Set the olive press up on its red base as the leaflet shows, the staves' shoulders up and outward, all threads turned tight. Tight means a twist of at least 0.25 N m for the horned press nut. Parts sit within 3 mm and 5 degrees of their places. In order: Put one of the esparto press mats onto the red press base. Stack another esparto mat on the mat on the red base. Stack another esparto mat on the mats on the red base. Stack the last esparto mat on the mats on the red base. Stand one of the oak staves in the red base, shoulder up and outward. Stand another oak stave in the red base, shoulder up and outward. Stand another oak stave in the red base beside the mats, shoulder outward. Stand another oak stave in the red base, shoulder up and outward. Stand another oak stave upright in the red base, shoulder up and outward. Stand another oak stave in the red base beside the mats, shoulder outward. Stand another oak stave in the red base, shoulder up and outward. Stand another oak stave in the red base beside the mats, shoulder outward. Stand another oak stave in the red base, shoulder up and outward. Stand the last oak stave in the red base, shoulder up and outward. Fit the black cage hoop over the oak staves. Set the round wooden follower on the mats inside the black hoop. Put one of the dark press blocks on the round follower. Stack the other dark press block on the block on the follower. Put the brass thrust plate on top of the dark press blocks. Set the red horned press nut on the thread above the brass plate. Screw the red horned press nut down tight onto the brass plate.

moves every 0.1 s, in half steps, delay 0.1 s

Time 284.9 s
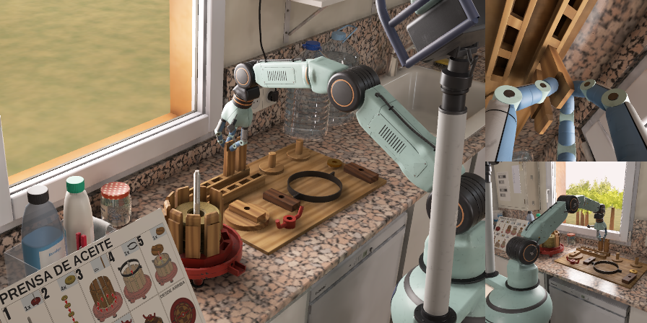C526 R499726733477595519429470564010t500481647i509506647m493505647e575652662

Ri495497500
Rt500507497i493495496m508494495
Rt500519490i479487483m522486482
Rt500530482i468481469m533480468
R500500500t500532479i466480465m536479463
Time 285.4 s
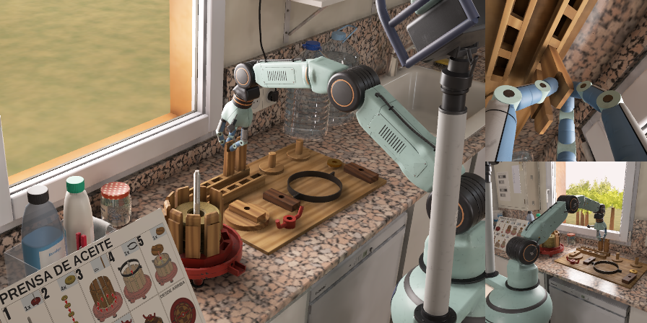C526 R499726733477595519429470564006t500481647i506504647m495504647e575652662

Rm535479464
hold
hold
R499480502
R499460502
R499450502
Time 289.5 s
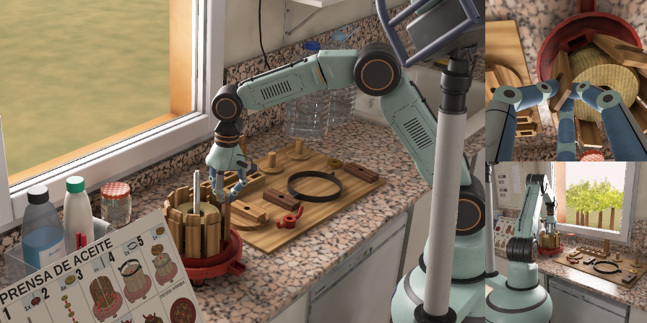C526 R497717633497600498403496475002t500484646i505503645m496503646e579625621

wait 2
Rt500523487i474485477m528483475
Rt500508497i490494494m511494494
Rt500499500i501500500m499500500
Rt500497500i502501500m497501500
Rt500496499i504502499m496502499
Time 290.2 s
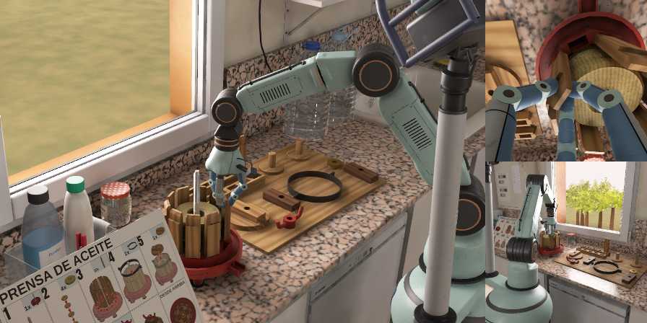C526 R497719633497600498403496475006t500481647i507504646m495504647e578625621

Rt500491500i511506500m488507500
Rt500490500m488506500
Rt500496500
R500496500t500497500i508505500m491505500
R500476500t500501500i507504500m493504500
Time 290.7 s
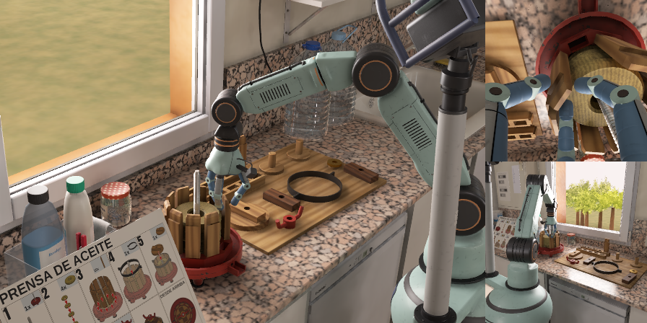C526 R497719633497600498403496475030t500472646i518510646m482510646e578625621

R501454506500502500500
R503450530502506501500
R506460559502510501500
R509476589502514504500i501501500
R511492607504520505500
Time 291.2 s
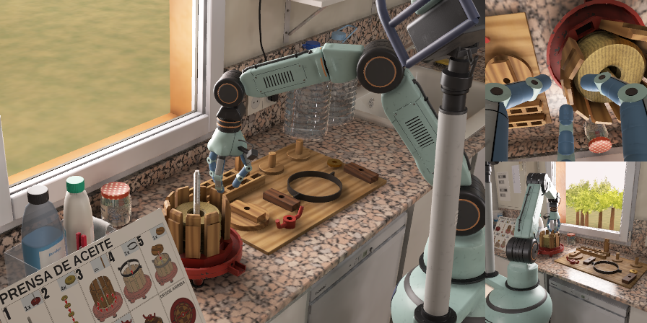C526 R498709642496600499402495480039t500472646i524513646m476514646e581623622

R513502611504526505500
R512506613504530505500
R512506613505534506500
R513506611507536508500
R514506609506536509500
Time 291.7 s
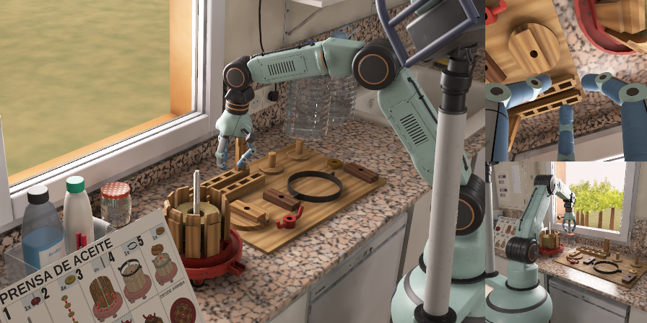C526 R500710672491599504401490507040t500472646i524514646m476514646e582626633

R512506608505536511500
R511506607505538511500
R511504607505538511500
R512504605505536511500
R512504608503534512500
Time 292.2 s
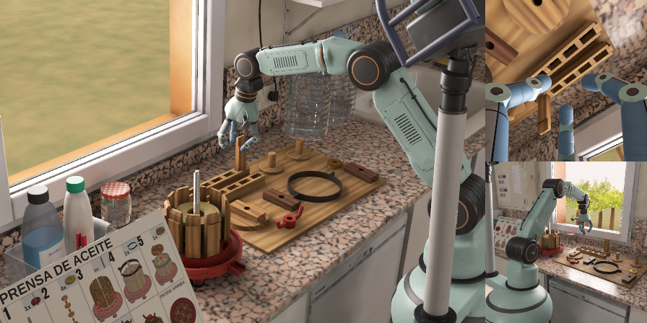C526 R503711699484598511409482537040t500472646i524514646m476514646e582630644

R513506611503532512500
R512508613502530511500
R512512613501524508500
R512516608501520508500
R510528584502514507500
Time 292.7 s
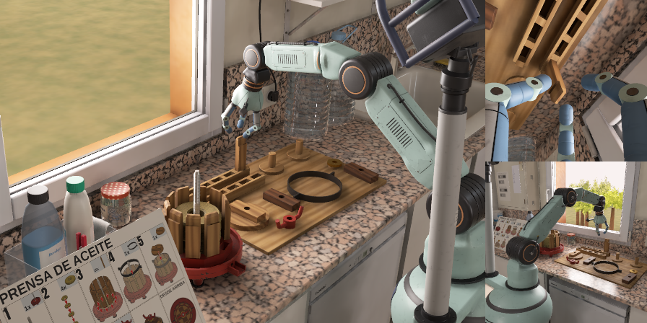C526 R506713732479596517426473562040t500472646i524514646m476514646e581642658

R505534554502508504500
R501524526
hold
hold
hold
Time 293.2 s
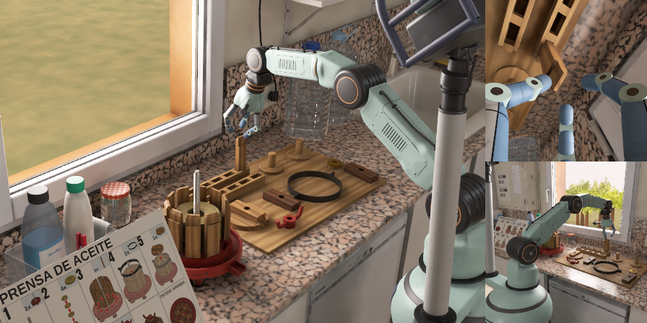C526 R507718742477596519430470565040t500472646i524514646m476514646e580652666

hold
R500520500500498500500
R502538501
R502540501
R500530500
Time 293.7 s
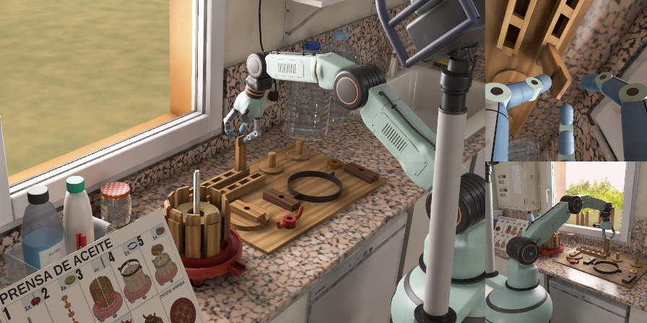C526 R508723742477596519430470565040t500472646i524514646m476514646e580652667

R500516500
hold
hold
Rt500504500i496498500m504498500
hold
Rt500504500i496498500m504498500
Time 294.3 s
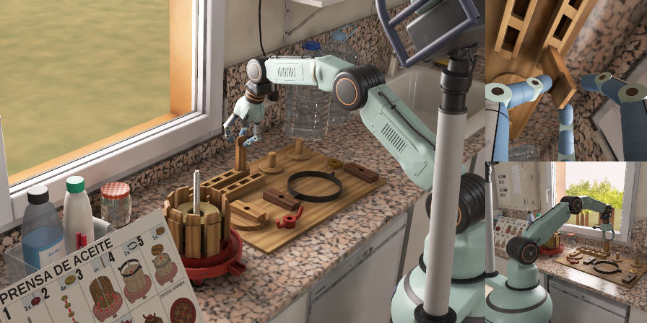C526 R508726743477595519430470565036t500474646i523513646m478513647e579653667

Rt500504500i496498500m504497500
Rt500504500i496498500m504497500
Rt500504500i496498500m504497500
Rt500504500i496498500m504498500
Rt500504500i496497500m504498500
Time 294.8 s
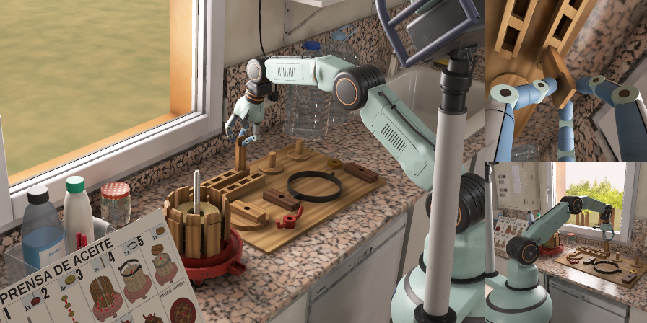C526 R508726742477595519430470565023t500480646i517510646m483509647e579653667

Rt500504500i496497500m505498500
Rt500504500i496497500m505498500
Rt500499500i496497500m505497500
Ri495497500m505496500
Ri495497500m505496500
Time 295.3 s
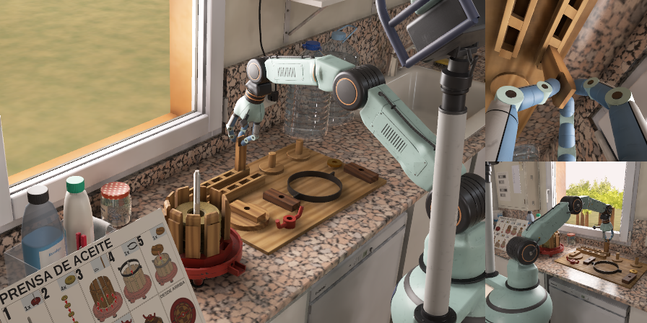C526 R508726742477595519430470565014t500483647i513508647m489507647e579653667

Ri495497499m506496499
Ri495497499m506496499
Ri495496500
Ri495497500
Rt500507498i492495495m509494494
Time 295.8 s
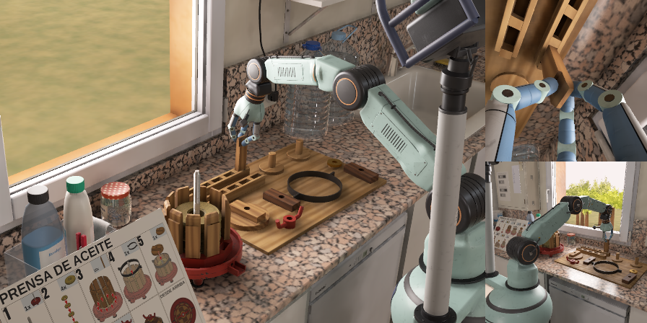C526 R508726742477595519430470565008t500481647i508505648m494504648e579653667

Rt500519491i478487482m523486481
Rt500529482i468481467m534480466
Rt500531480i466480465m536479463
R497500500502498501500
Rm535479464
hold
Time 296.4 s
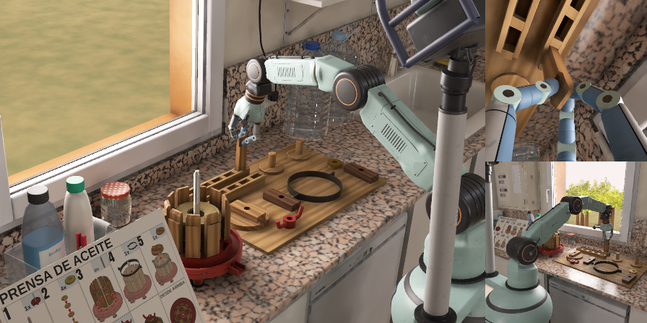C526 R508727742477596518429471564004t500482646i505504646m496503647e579653667

hold
R498482503
R498462503
R499452502
R498452496
R495454474502500501500
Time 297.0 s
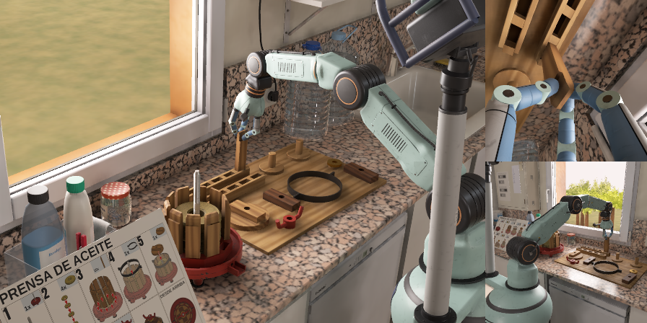C526 R508721742478596518429471564004t500482646i505504646m496503647e580652667

R493464445498498499500
R495474419497498498500i467482467
R498484402498496496500
R502492395496494495500
R505496395495494494500
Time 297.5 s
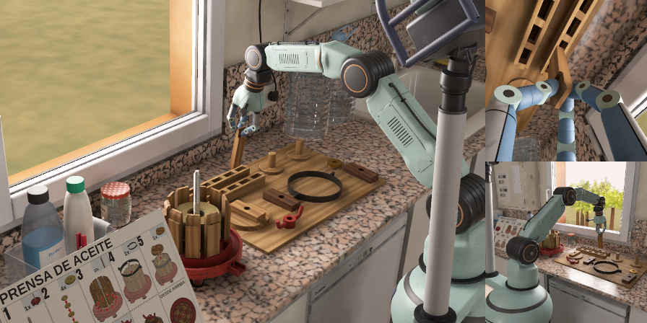C526 R507713729478596517428472564002t500483646i505502646m496502646e582639656

R507500396495494494500
R508500394493494492500
R511500394493492492500
R512502395493490492500
R512502395493490492500
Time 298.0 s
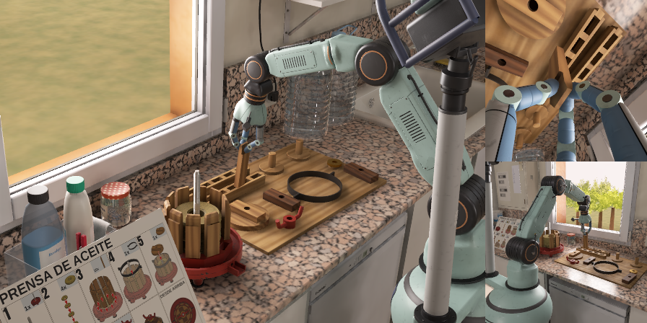C526 R509712700483598512423479560002t500483646i505502646m496502646e587626641

R512500395493490492500
R512498395493490492500
R510498395493488492500
R508498394493488492500
R505496395495488494500
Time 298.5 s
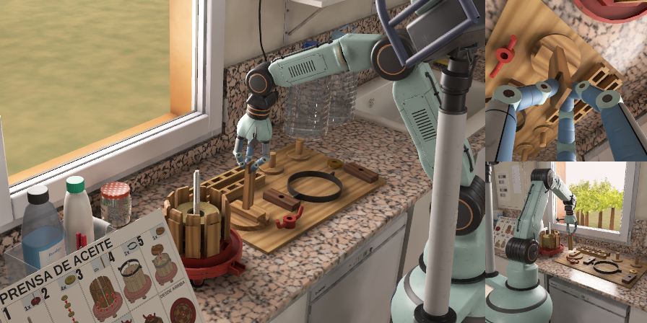C526 R513712669489599506416487552002t500483646i505502646m496502646e592618629

R501494394495488494500
R494490394495486494500
R483488398494486495500
R472486400495488496500
R455484410498490496500
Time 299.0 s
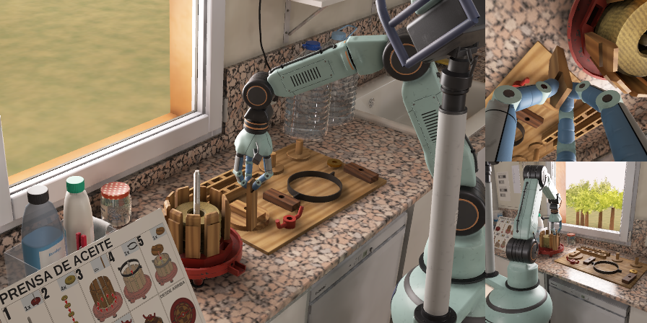C526 R513711643493600502410493543002t500483646i505502646m496502646e594615620

R440484423500492497500
R442500450500494500500
R455514474
R475512489499498502500
hold
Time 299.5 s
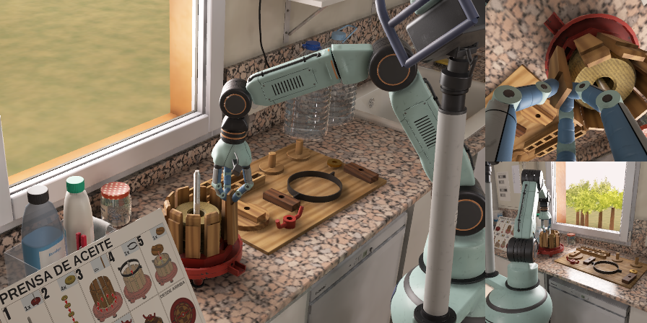C526 R499709623496600501407496536002t500483646i505502646m496502646e584620616

hold
hold
hold
hold
R496502502500500503500
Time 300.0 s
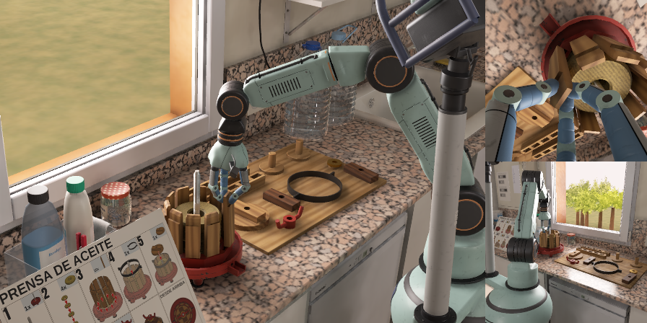C526 R498710622495600500407495536002t500483646i505502646m496502646e584621616

R492506504502502504500
R491506506504502505500
R491506506502502507500
hold
hold
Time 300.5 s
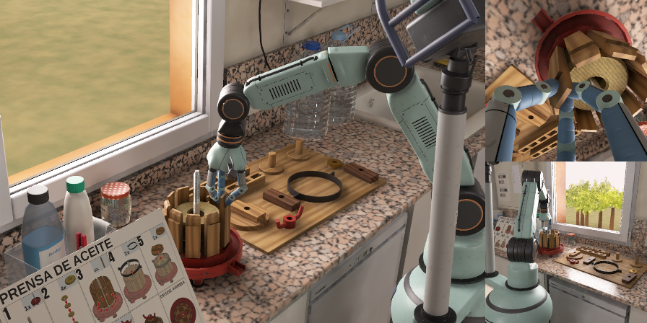C526 R496711623491600502408491537002t500483646i505502646m496502646e584621616

R500500500
hold
R500502500
R500510500
R501518498
R501522498
R500526500
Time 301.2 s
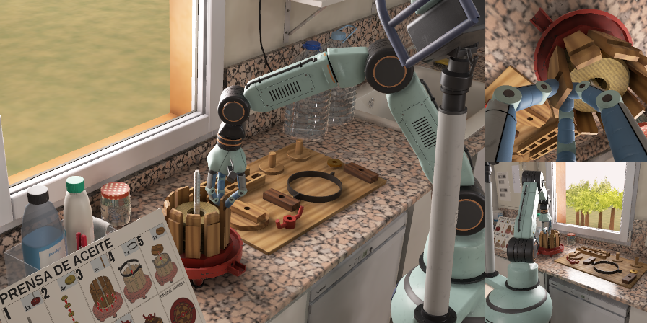C526 R496712623490600502408490537002t500483646i505502646m496502646e583621616

R500526500
R500522500
R500514500
hold
hold
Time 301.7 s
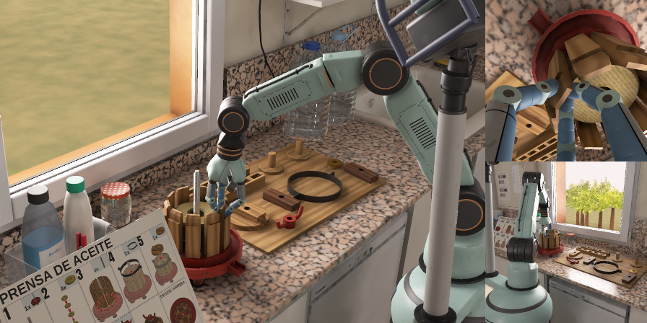C526 R496719623490600502408490537002t500483646i505502645m496502646e582622616

Rt500516492i481489486m520489485
Rt500499500i499500500m501500500
Rt500498500i502501500m498501500
Rt500496500i503502500m497502500
Rt500492500i511506499m489506499
Rt500491500i511506500m488507500
Rt500495500
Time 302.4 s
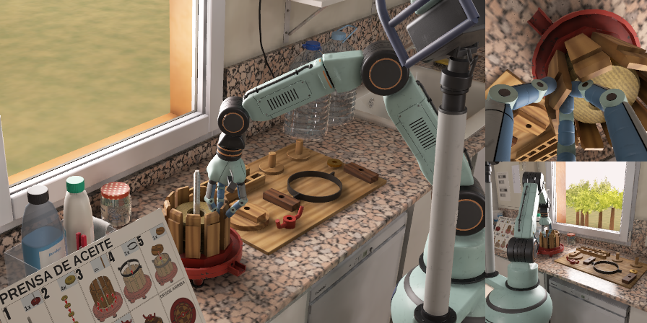C526 R496719623490600502408490537013t500478646i510505646m492505646e581622616

Rt500502500i505503501
R500492500t500506500m497501500
R500478500
R502468501t500489500i513508500m487507500
R504464505t500475500i523514500m477513500
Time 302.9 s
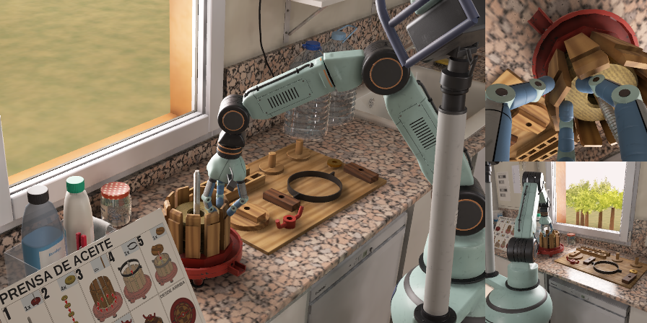C526 R496717623490600502408490537028t500477646i519510647m481511647e582622616

R511466515t500465500i531518500m469518500
R520474530t500462500i534520500m466520500
R528484540t500462499i534520499m465520499
R529490541t500466493i535520490m465520490
R529494541501502498500t500467485i530518485m470517485
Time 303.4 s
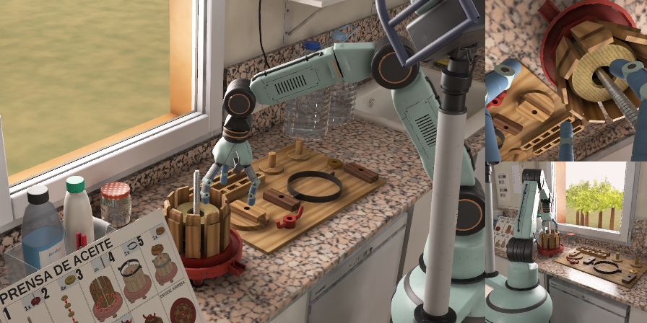C526 R500709629490599502408490537122t500430647i559534648m441534648e587618617

R531496542t500479487
R531500542500502500500i511506492
R530500544498502499500
R530502544498502499500t500499499
R528504543500504500500t500500499m499501499
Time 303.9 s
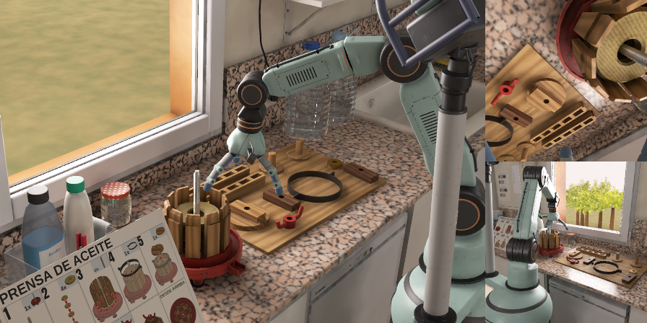C526 R508709641491600502408491538142t500397633i589551634m411551634e593616621

R529506541
R531508542501504498500
R531510542500504497500
R528512543498504499500
R528512543500504500500
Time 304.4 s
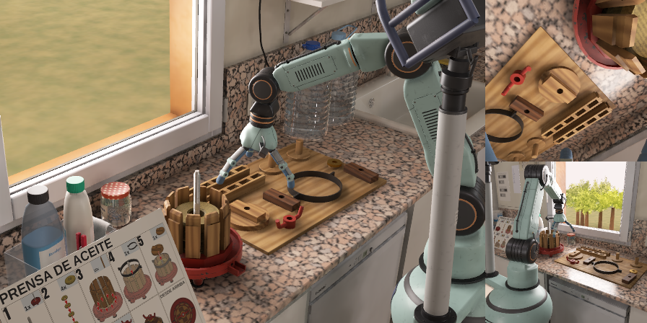C526 R515710651491600502409491541142t500397632i589551633m411552633e597615624

R528514543501504498500
R529514541500506497500
R529516541500506497500
R528518540500506497500
R526520542498506499500
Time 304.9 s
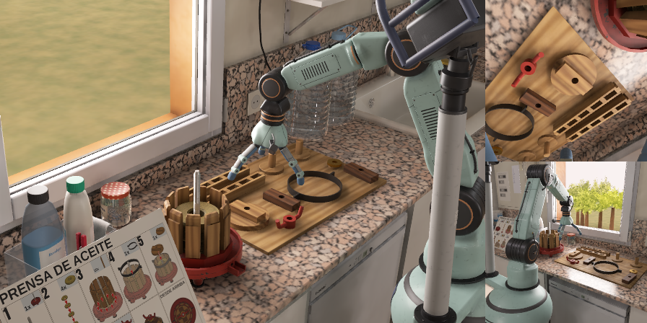C526 R524714663493600501411493545142t500397632i589551633m411552633e599615627

R526520542498508499500
R528520540500508497500
R526520539500506497500
R526522539501508498500
R526522539501508498500
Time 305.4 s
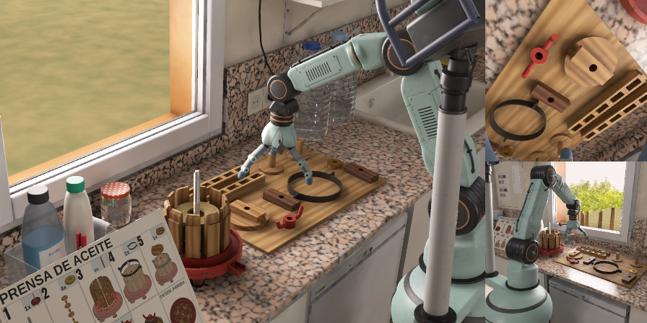C526 R531719673494600500414495551142t500397632i589551633m411552633e598616632

R528522540500506497500
R526520542500506497500
R526520542500508497500
R526520539500506497500
R526520539501506498500
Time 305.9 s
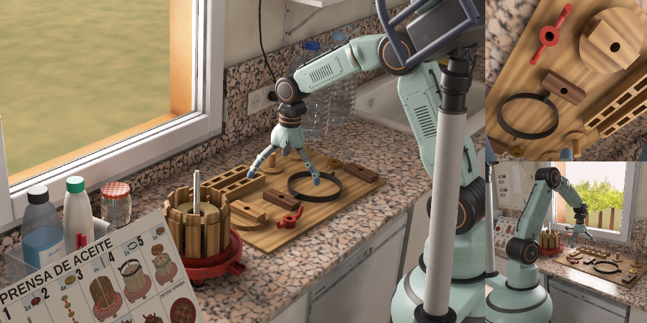C526 R538725686496600500418497557142t500397632i589551633m411552633e598618637

R528518540501506498500
R529518541
R526518542501504498500
R526518542501504498500
R528518540500504497500
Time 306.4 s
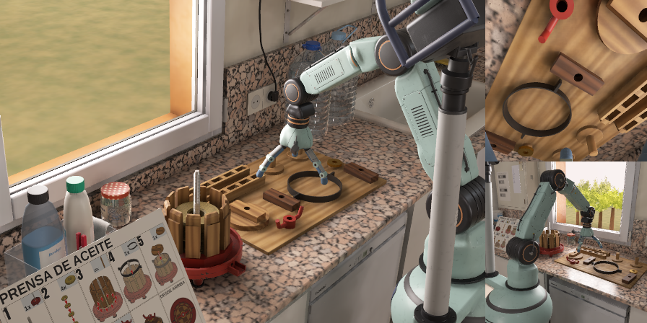C526 R546730696498600500420498561142t500397632i589551633m411552633e598621643

R528516543
R528514543501504498500
R529516541
R528516540
R528516540500502500500
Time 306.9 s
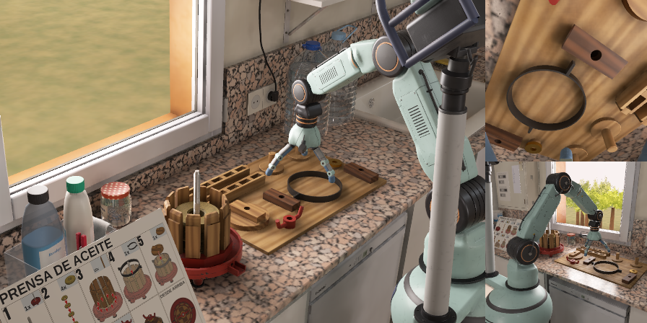C526 R553734707499600500422499563142t500397632i589551633m411552633e598625650

R528514543
R528514543501502498500
R529518541
R528520540
R526524536
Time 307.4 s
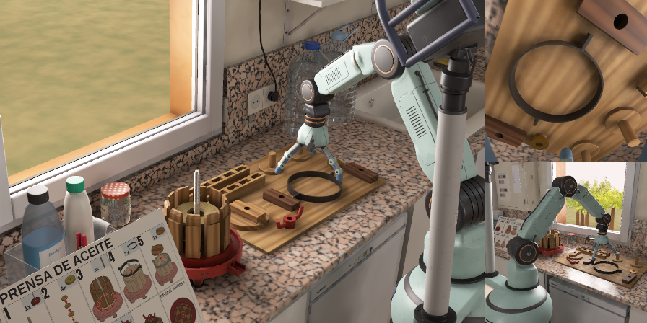C526 R561739719500600500423500564142t500397632i589551633m411552633e599629658

R522526531501502498500
R515522521
R506512509
hold
hold
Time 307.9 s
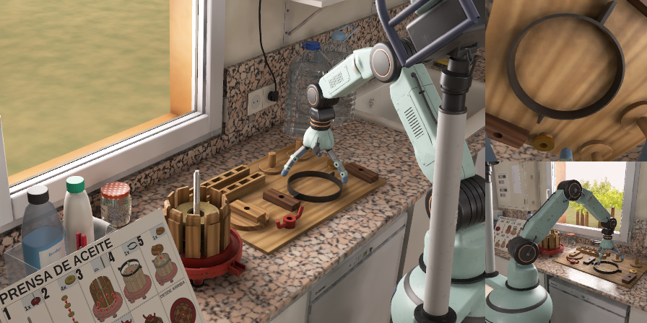C526 R566745726500600500424500565142t500397632i589551633m411552633e600633663

R502516501500498500500
R502534504
R500542503
R502540501499498502500
R500534500
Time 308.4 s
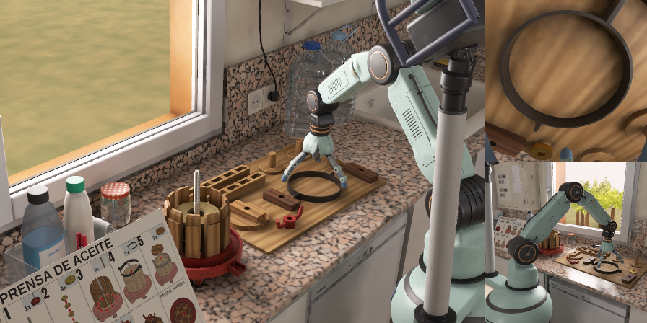C526 R566749726500600500423500564142t500397632i589551633m411552633e598636665

R500526500
R500514500
R500504500
hold
Rt500505504i496498502m505497503
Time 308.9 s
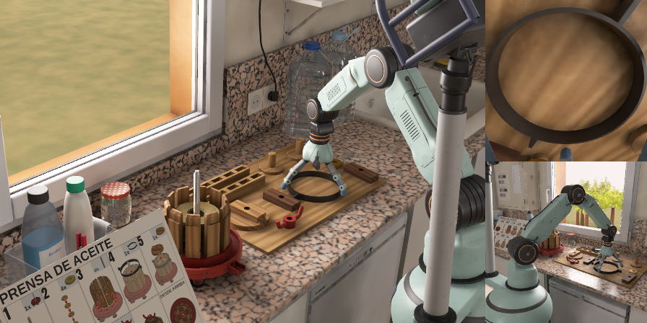C526 R566756727500600500423500564142t500397632i589551633m411552633e598638668

hold
Ri496498503m505497504
Rt500504503i495497504m504498503
Rt500504503m503498503
Ri495497504m504498503
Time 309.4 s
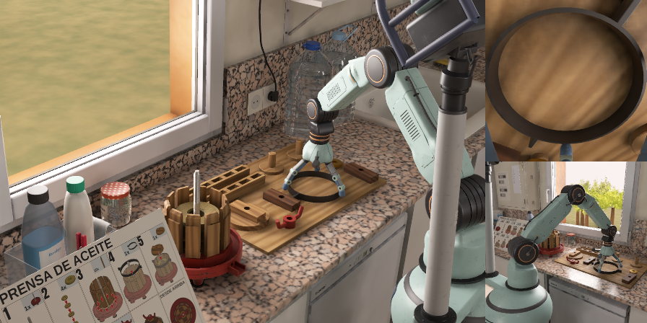C526 R566756727500600500423500564142t500403637i584548637m417548637e598638668

Rt500503503i496498503m503498503
Rt500504503i497498503m503498503
Rt500504503i497498503m503498503
Rt500505503i496498503m504498503
Rt500500499i495497503m505497503
Rt500503501
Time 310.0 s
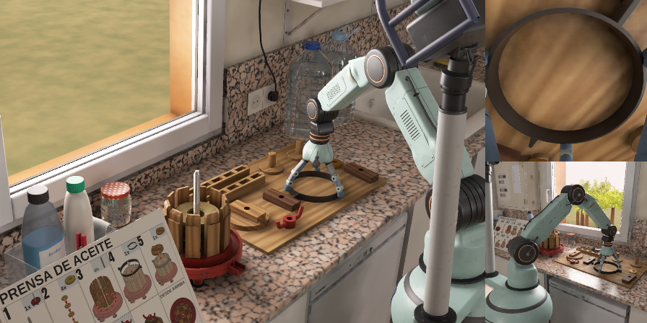C526 R566756726500600500423500564142t500409641i579545642m421546641e598638668

Rt500509504i487493506m512493506
Rt500515506i479488508m520489508
Rt500517506i477487508m522487508
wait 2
R500478497
R493452492m521488508
R476432472
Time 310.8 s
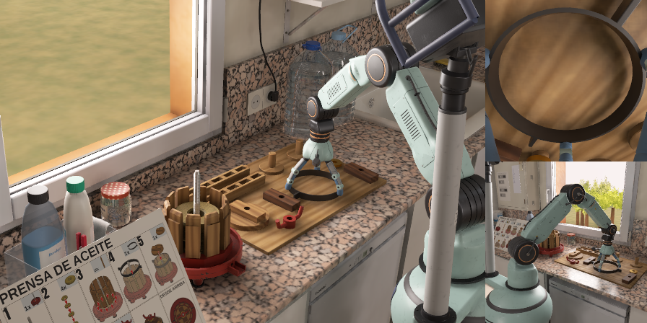C526 R566753726500600499423500564142t500410642i577544642m423544642e598637667

R461424452
R451424439499500502500
R445428433
R445434430499500502500
R443434429499500502500
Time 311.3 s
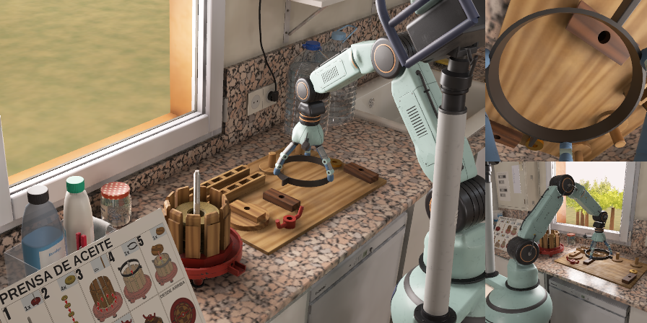C526 R554734712499600500423499564142t500410642i577544642m423544642e598627654

R443436429
R443438429496500502500
R442438427
R443440429
R442438427
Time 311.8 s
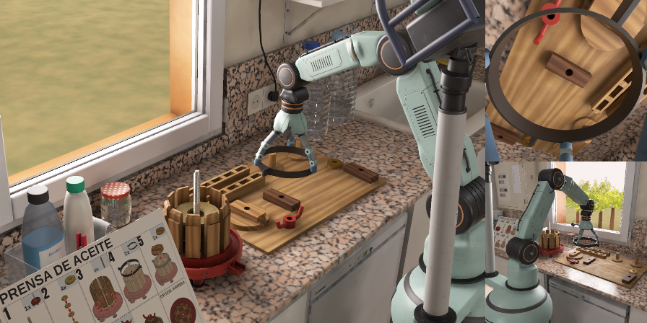C526 R539717692498600498423499564142t500410642i577544642m423544642e598620641

R442440427499498502500
R440442426t500516506i479487508m521489508
R439444428
R437446427
R436450428
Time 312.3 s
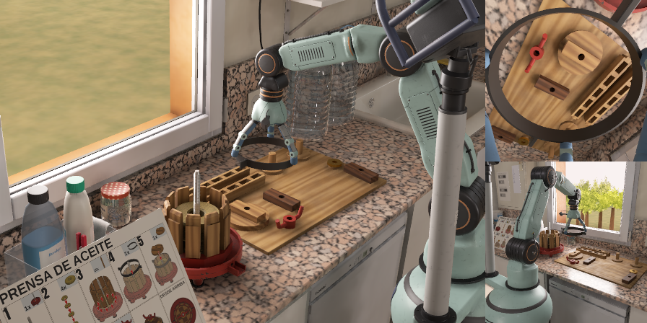C526 R522702672497600498422499563142t500410642i577544642m423544642e597617631

R434452427500500500500
R433454426
R431460425500500500500
R428464425
R424470424501498498500
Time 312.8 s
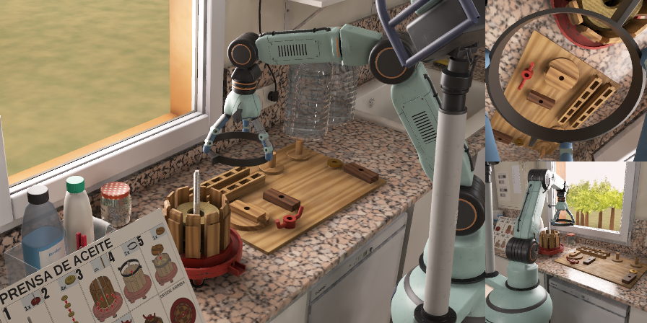C526 R504690652498600499423499563142t500410642i577544642m423544642e589619626

R424478424
R423488426500500500500
R423498429500500500500
R440516443
R460528463500500500500
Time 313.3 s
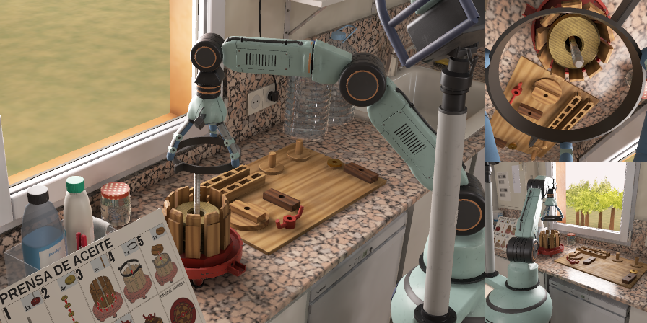C526 R484687632500600500422500563142t500410642i577544642m423544642e571631620

R482518484500500500500
R495506496t500517506m520489507
hold
hold
hold
R500522500
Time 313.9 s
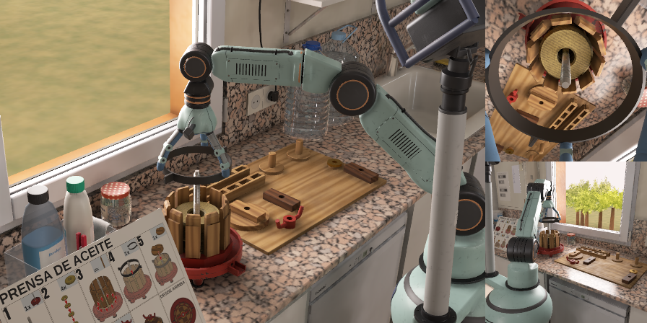C526 R480690629500600500422500563142t500410642i577544642m423544642e566635618

R500550500
R502566501499498502500
R502570501
R502564501
R500552500
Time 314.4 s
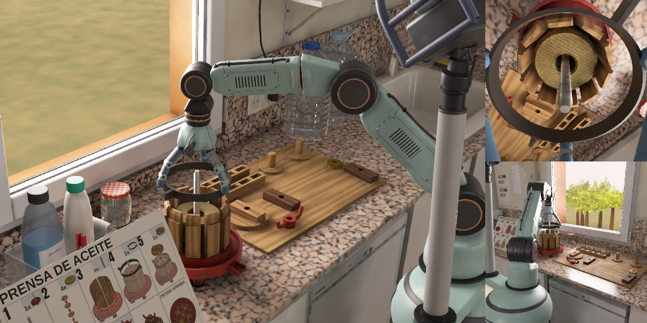C526 R480702629499600500422500562142t500410642i577544642m423544642e567635619

R500538500
R502528501
R502524501
R500522500
R500522500
